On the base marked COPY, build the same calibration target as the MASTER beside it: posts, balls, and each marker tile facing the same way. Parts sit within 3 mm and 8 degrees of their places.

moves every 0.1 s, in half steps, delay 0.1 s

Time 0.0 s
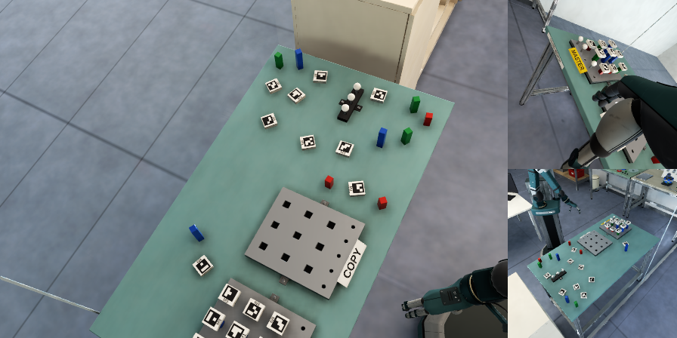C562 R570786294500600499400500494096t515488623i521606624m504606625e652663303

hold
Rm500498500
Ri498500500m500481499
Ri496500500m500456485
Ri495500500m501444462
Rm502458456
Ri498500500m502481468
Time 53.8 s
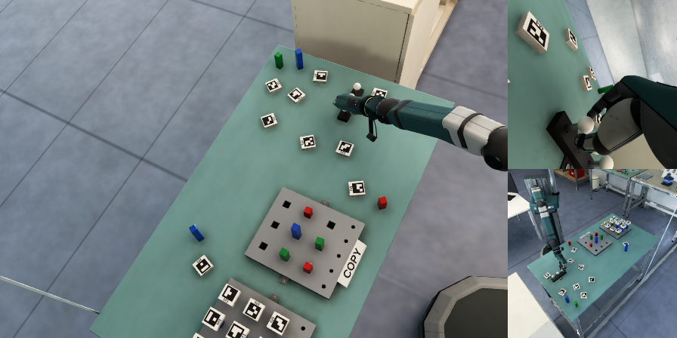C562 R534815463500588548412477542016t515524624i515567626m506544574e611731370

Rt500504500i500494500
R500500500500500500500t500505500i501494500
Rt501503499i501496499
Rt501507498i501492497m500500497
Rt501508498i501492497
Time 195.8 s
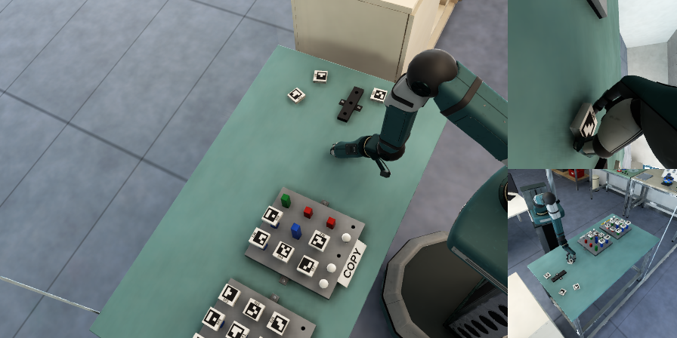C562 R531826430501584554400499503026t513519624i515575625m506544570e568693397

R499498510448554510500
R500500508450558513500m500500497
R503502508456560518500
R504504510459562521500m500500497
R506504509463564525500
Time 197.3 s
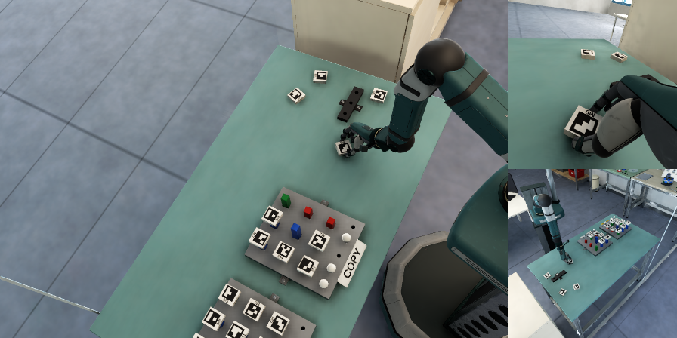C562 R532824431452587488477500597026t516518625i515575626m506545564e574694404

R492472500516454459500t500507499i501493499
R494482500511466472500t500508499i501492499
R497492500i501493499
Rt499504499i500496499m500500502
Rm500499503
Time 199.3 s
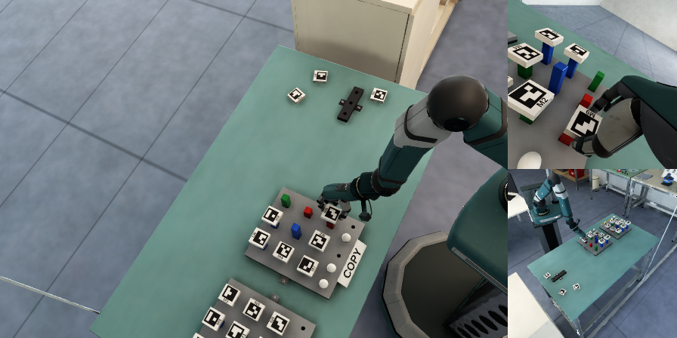C562 R516808367486596477414500551026t515518624i515575626m507545563e569673364

hold
hold
hold
hold
R501506499499500501500
R501514496
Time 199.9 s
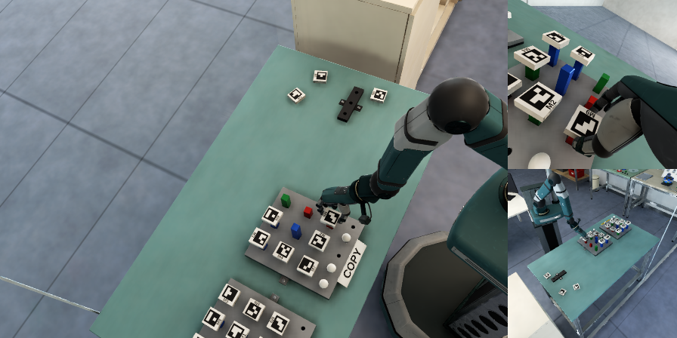C562 R515808365487596477414501550026t515518624i515575626m507545563e569672362

R501520496499500501500
R501520499
R500520500
R500516500501498501500
R500512500
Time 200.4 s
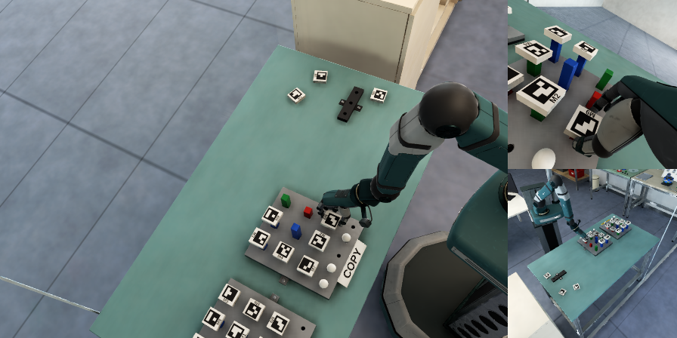C562 R515812364486596476414500551026t515518624i515575626m507545563e566676363

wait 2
Rt500507499i501493499
R500500500t500502500i500498500
Rt500499500i500501500
Rt500497500i500503500
Rt500495500i500505500
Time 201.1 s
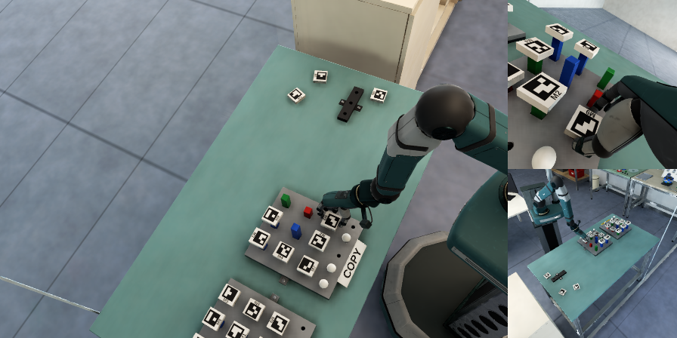C562 R515814364486596477413499550028t515517624i515576626m507545563e565677363

Rt500491500i500509500m500499505
Rt500494500i500507500m500498507
Ri500503500m500498508
Rm500500506
Rm500501504
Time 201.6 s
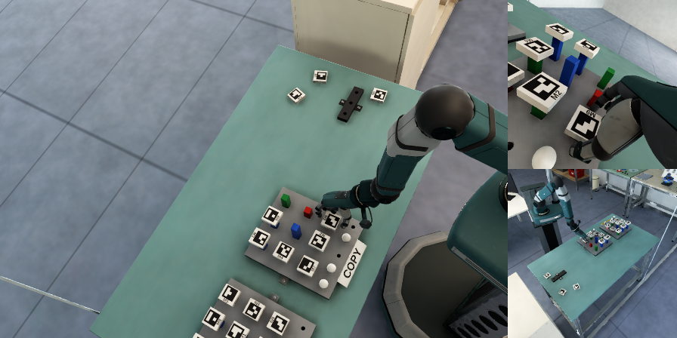C562 R515814364486596477413499550039t515510624i515584626m507542571e565677363

R500496500
R500482500
R503470506501500499500m500500501
R514476534507500499500
R529490567516500499500
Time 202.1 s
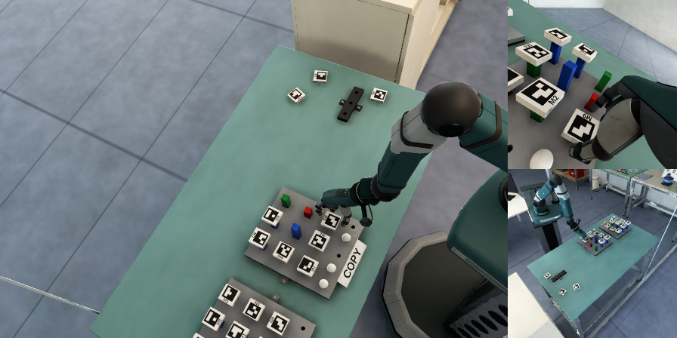C562 R516810365486596477413499550039t515509624i515584626m506543574e567675362

R541504595521500499500
R548510610524502499500
R552512620525502494500
R552514623527502493500
R552514623527502493500
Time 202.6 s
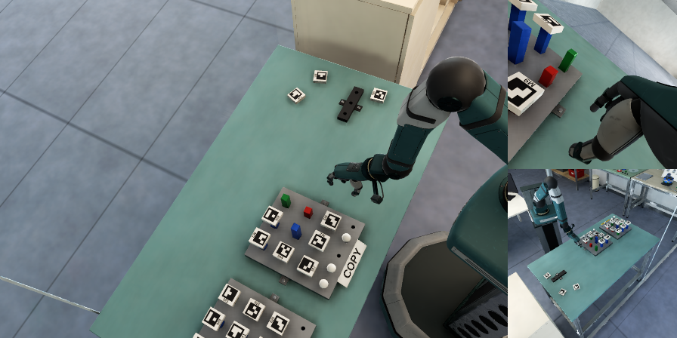C562 R527811391489599497414492550039t515509624i515584626m506543574e571674375

R553514625528502492500
R553514625527502490500
R553514625526502486500
R552514626526502486500
R553514625526500486500
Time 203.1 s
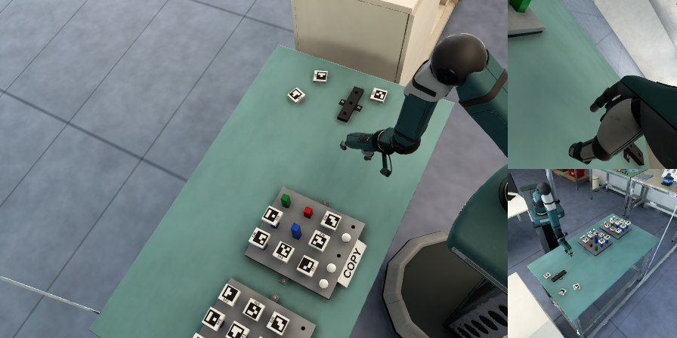C562 R540815423498598519413488549039t515509624i515584626m506543574e577678392

R553516625526500483500
R553516625524498482500
R553514625523498480500
R552514623523496480500
R551516622521496479500
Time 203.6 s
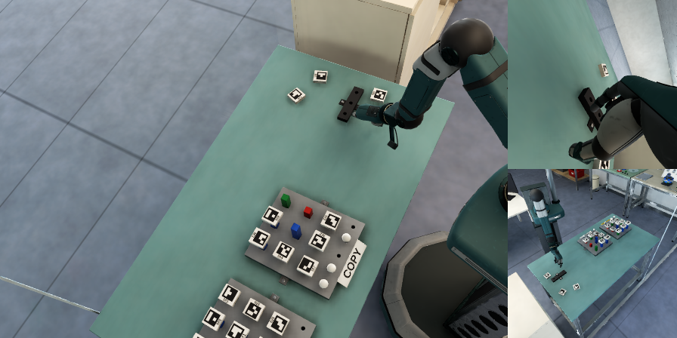C562 R553818454512591539411492545039t515509624i515584626m506543574e585685407

R551516619521494479500
R544514598518494482500
R532514572514496486500
R518508541
hold
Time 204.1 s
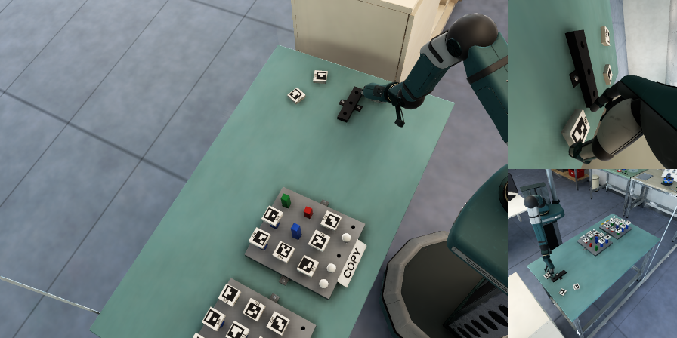C562 R563822479523582553409500541039t515509624i515584626m506543574e592693417

hold
hold
hold
R501508501499500499500t500505500i500496500
R504516501
R504520501i500496500
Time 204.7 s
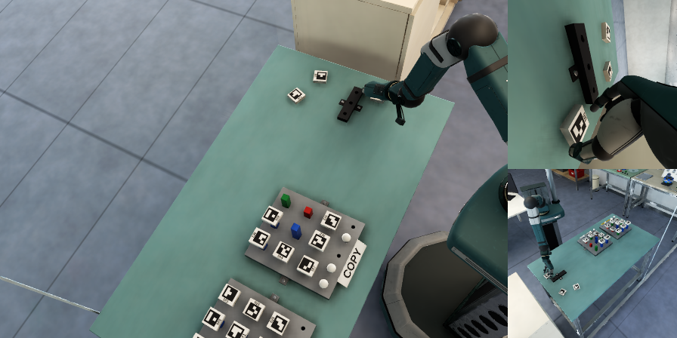C562 R564822480524582553409500541038t515510624i515583626m506543574e593694418

R501516501t500504500i500495500
R500508500i500495500
Rt500504500i500494500
Rt500504500i500494500
R500502500t500504500i500497500
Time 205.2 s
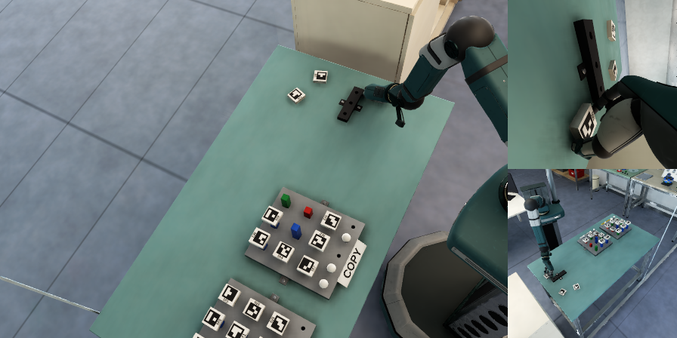C562 R564826480524582553409500541029t515516624i515576626m506543574e592697420

Rt500503500i500495499
Rt501507499i501492498m500500497
Rt501509499i501489498
R501500501499502501500i501491498m500500497
R500500503486514508500t501510498i501490498m500500497
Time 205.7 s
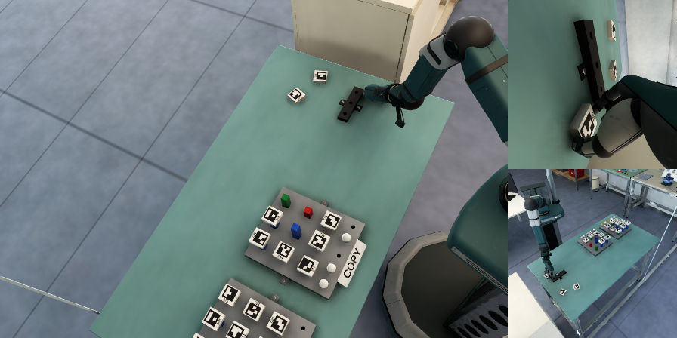C562 R564826480524582553409500541026t515517625i515573625m507543571e592697420

R501498504472528517500m500500497
R501498504463542525500m500500497
R501498504459552530500
R503500503462558532500t503510499m500500497
R506500503467560535500
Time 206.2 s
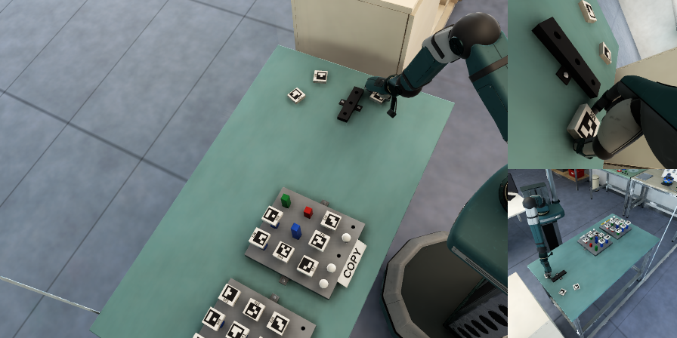C562 R564826480519596521427500568026t514517624i515573625m507544568e594694419

R507502501473562538500
R507502501477564540500m500500497
R508502500483564542500
R510504499487562544500
R511504497493560547500m500501499
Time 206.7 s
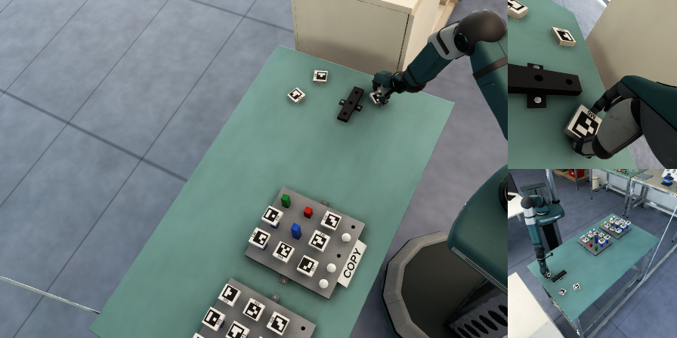C562 R565826479487599497475500597026t515517624i515573625m507544563e597694420

R511506497497558551500
R510508496503556554500
R509510494507550555500
R509510494511538548500
R507508496510528538500
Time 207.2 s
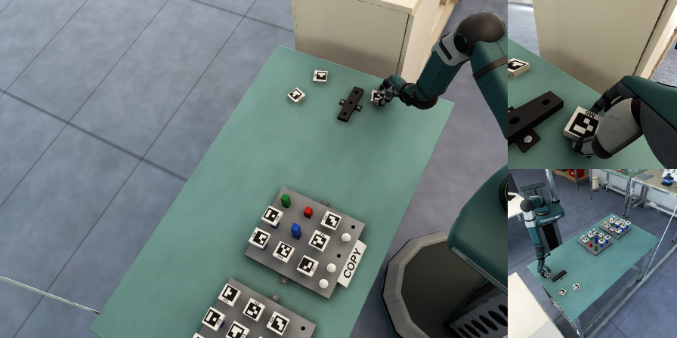C562 R566826479446583513524500597027t516517624i515573625m507545563e598698423

R504506499506514523500
R501506499503506508500
R500504500
hold
R500500500500500500500
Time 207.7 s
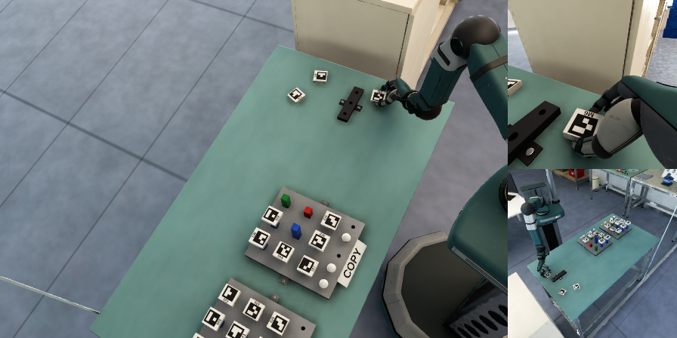C562 R566826479437574522533500594027t516517624i515573625m507545563e598702425

hold
Rt499510499i501491499
hold
Rt499509499i501492499
Rt500503500i500497500
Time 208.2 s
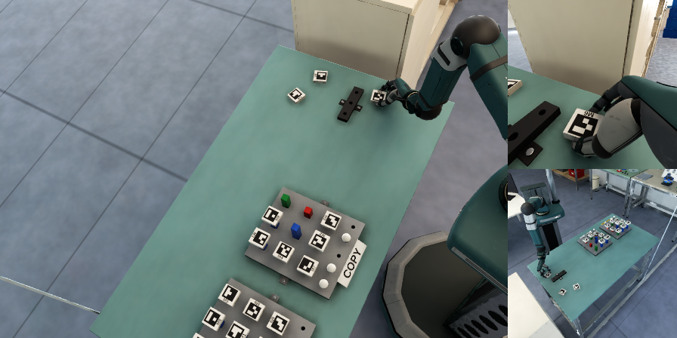C562 R566826479436574522533500594027t516517624i515573625m507545563e598702425

R500502500t500499500i500501500
Rt500497500i500503500
Rt500495500i500505500
Rt500492500i500510500m500499504
Rt499492500i499511500m500498507
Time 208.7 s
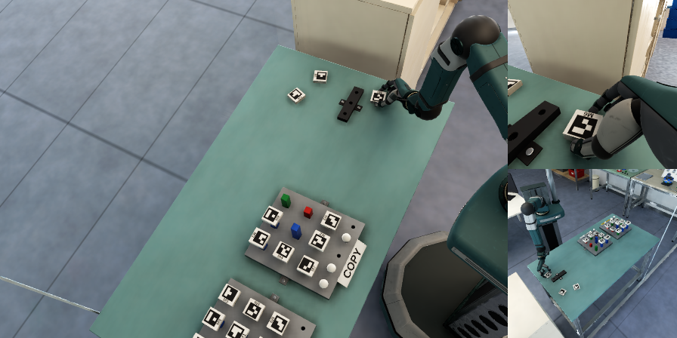C562 R566826479437574522533500594032t516513624i516576625m507545563e598702425

Ri499511500m500499509
hold
Rm500501504
Rt499502500i500501500m500501503
Rt499507500i500494500m500500501
Rt500512500i501489500m500500497
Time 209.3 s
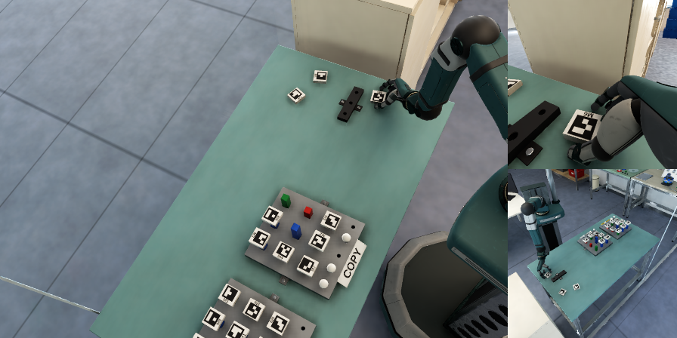C562 R566826479437574522533500594044t516506624i515587625m507544573e598702425

hold
R499500501500498497500i500493499m500500497
R496490501497488483500t499501500i500499500m500500497
R493476504493476467500t499502500i500499500m500500497
R489472506492460449500t499499500i499502500
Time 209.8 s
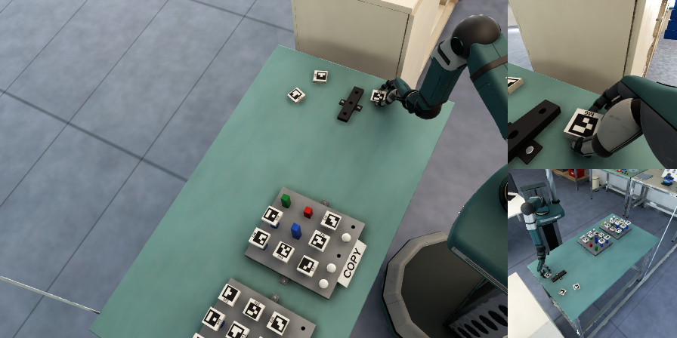C562 R566825479439577519530500595028t516517625i516577625m507544570e598701424

R487478507492444438500t499494500i499506500m500500502
R486488506497432432500t499492500i499507500m500500506
R486494503504426436500t500494500i500505500
R487496499513422442500m500500504
R490498496520420446500
